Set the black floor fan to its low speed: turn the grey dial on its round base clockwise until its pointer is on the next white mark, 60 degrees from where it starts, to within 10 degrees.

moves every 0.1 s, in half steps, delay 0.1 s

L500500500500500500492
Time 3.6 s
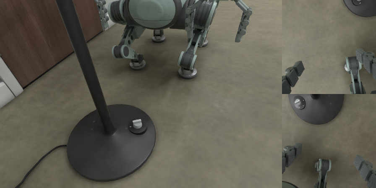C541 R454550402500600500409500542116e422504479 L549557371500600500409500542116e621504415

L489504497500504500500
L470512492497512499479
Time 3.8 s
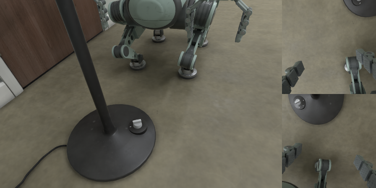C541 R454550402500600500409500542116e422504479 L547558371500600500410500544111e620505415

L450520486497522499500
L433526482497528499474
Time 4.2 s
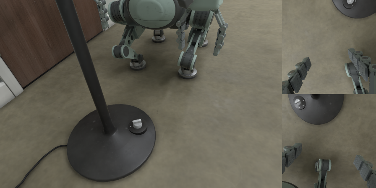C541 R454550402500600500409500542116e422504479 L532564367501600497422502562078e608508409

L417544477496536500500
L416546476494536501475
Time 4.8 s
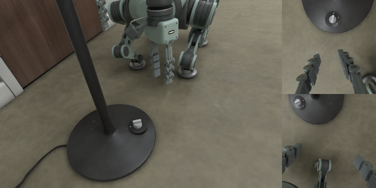C541 R454550402500600500409500542116e422504479 L507580360499600492451506587035e583510401

L429564482496536500500
L433570482494536501500
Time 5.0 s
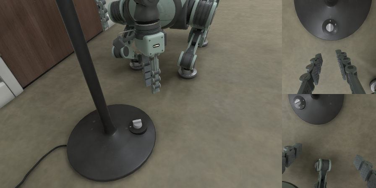C541 R454550402500600500409500542116e422504479 L497589357499600491467508594035e574510400

L442572485494532501500
L453568488496524500500
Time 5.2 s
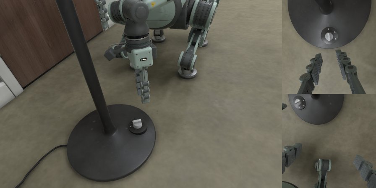C541 R454550402500600500409500542116e422504479 L491597356498599490478510597035e565509400

L467560492497514502500
L481546495
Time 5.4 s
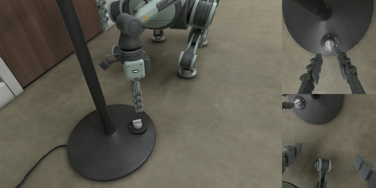C541 R454550402500600500409500542116e422504479 L488602355497599489482510598035e558508401

L492530498
L496512500
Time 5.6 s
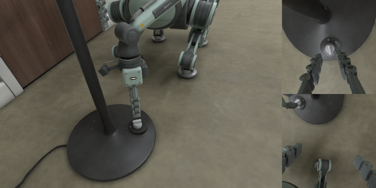C541 R454550402500600500409500542116e422504479 L487605355497599489482510598035e555508402

hold
hold
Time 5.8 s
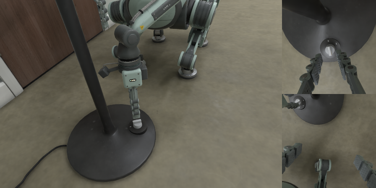C541 R454550402500600500409500542116e422504479 L487605355496599489482511598035e554508402

L502504499500500500497
L501516497
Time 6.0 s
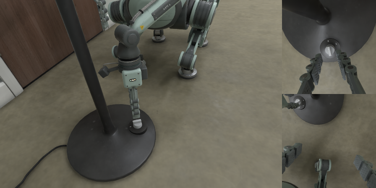C541 R454550402500600500409500542116e422504479 L487606355497599489482511598035e554508402

L500528496500500500491
L501536497
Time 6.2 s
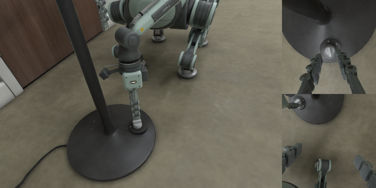C541 R454550402500600500409500542116e422504479 L487609354497599489482510598035e551507402

L499536498500502500485
L499530498
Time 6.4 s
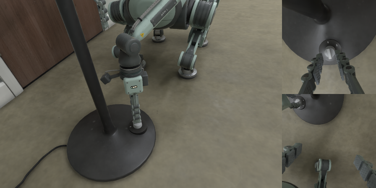C541 R454550402500600500409500542116e422504479 L487613354497599489483510598020e547506403

L499520498
hold
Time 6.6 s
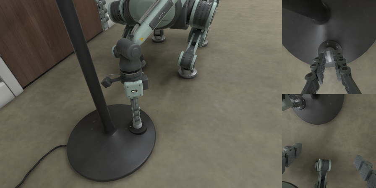C541 R454550402500600500409500542116e422504479 L487615354497599489483510598020e543505404

L500502500
hold
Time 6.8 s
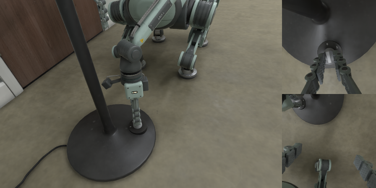C541 R454550402500600500409500542116e422504479 L487616354496599489483510598020e542504404

L502502499500500500480
L500500500
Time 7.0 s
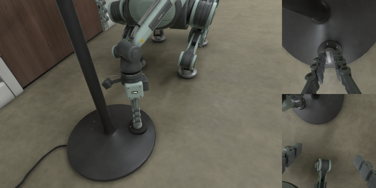C541 R454550402500600500409500542116e422504479 L487616354497599489483510598020e542504404

hold
hold
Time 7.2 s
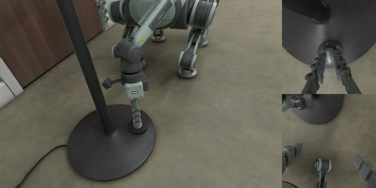C541 R454550402500600500409500542116e422504479 L487616354496599489483510598020e542505404

hold
hold
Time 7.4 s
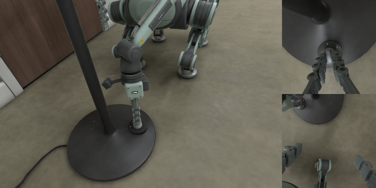C541 R454550402500600500409500542116e422504479 L487616354496599489483510598009e543504404

hold
hold
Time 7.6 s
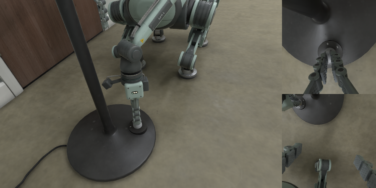C541 R454550402500600500409500542116e422504479 L487616354496599489483510598009e542504404

hold
hold
L500500500500508500500
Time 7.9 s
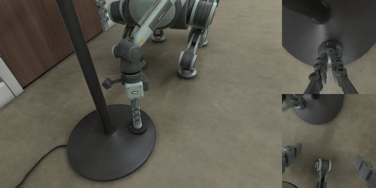C541 R454550402500600500409500542116e422504479 L487616354496599489483510598009e542504404

L500500500500520500500
L500500500500530500500
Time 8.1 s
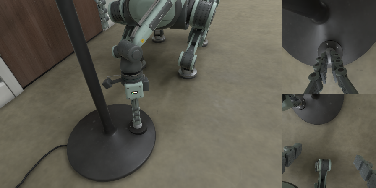C541 R454550402500600500409500542116e422504479 L487616354496599489490510599009e543505404

L500500500500536500500
L500500500500538500500
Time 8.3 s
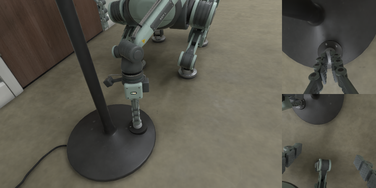C541 R454550402500600500409500542116e422504479 L487616354494599490504510599009e544505403

L500500500500538500500
L500500500498538501500
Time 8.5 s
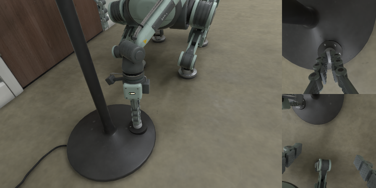C541 R454550402500600500409500542116e422504479 L487616354493599491518510598009e544505403

L500500500498538501500
L500500500500538500500
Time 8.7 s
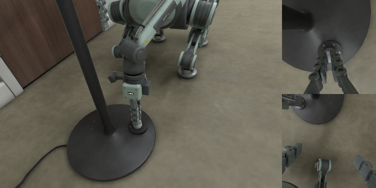C541 R454550402500600500409500542116e422504479 L487616354492599492532510594009e545505403

L500500500500536500500
L500500500498536501500
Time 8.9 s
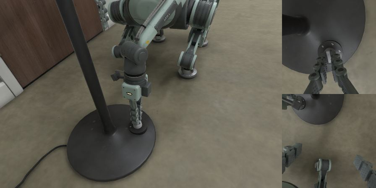C541 R454550402500600500409500542116e422504479 L487616354491599493545510589009e545505402

L500500500498538501500
L500500500500538500500
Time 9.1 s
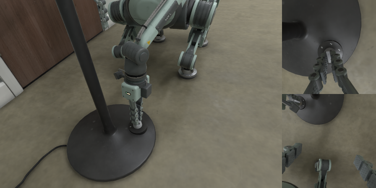C541 R454550402500600500409500542116e422504479 L487616354490599495557510581009e546504402

L500500500500536500500
L500500500500532500500
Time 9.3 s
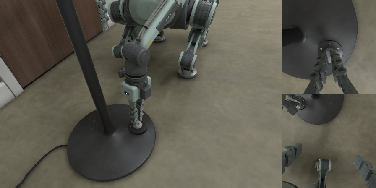C541 R454550402500600500409500542116e422504479 L487616354489599496568510572009e545504401

L500500500500524500500
L500500500498512501500
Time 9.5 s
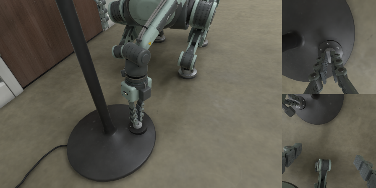C541 R454550402500600500409500542116e422504479 L487616354489599497575510565009e544503401

hold
hold
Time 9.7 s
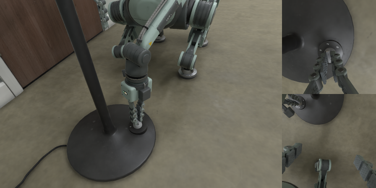C541 R454550402500600500409500542116e422504479 L487616354489599497576510564009e544503401

L500500500500500500500
hold
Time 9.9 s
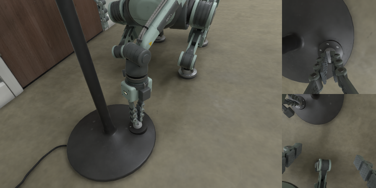C541 R454550402500600500409500542116e422504479 L487616354489599497576510564009e544503401

hold
hold
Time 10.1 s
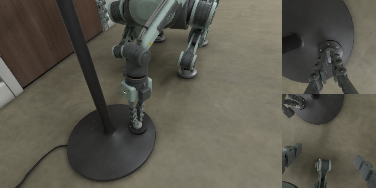C541 R454550402500600500409500542116e422504479 L487616354489599497576510564009e544503401

hold
hold
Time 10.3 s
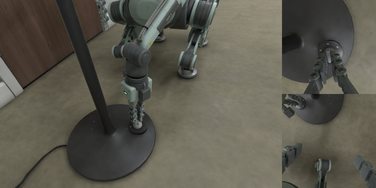C541 R454550402500600500409500542116e422504479 L487616354489599497576510564009e544503401

hold
hold
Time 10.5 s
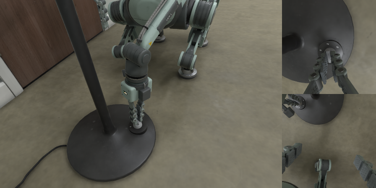C541 R454550402500600500409500542116e422504479 L487616354489599497576510564009e544503401

hold
hold
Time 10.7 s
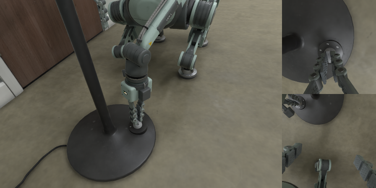C541 R454550402500600500409500542116e422504479 L487616354489599497576510564009e544503401

hold
hold
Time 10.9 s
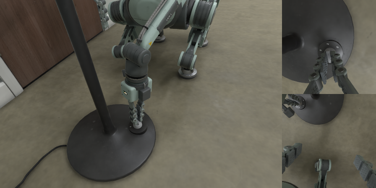C541 R454550402500600500409500542116e422504479 L487616354489599497576510564009e544503401

hold
hold
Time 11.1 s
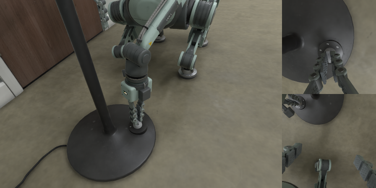C541 R454550402500600500409500542116e422504479 L487616354489599497576510564009e544503401

hold
hold
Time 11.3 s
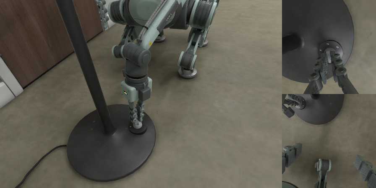C541 R454550402500600500409500542116e422504479 L487616354489599497576510564009e544503401

hold
hold
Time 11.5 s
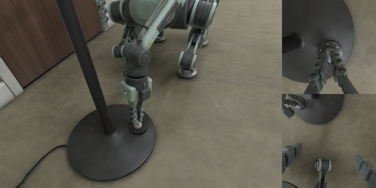C541 R454550402500600500409500542116e422504479 L487616354489599497576510564009e544503401

hold
hold
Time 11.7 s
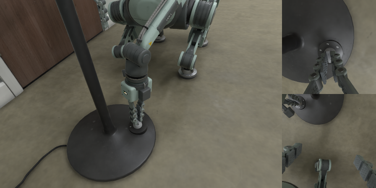C541 R454550402500600500409500542116e422504479 L487616354489599497576510564009e544503401

L500500500500500500514
hold
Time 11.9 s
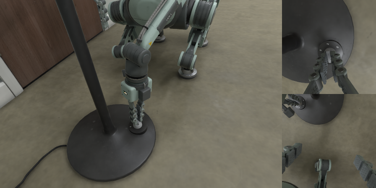C541 R454550402500600500409500542116e422504479 L487616354489599497576510564009e544503401

hold
hold
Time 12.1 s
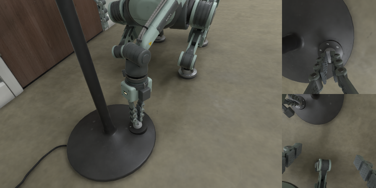C541 R454550402500600500409500542116e422504479 L487616354489599497576510564009e544503401

hold
hold
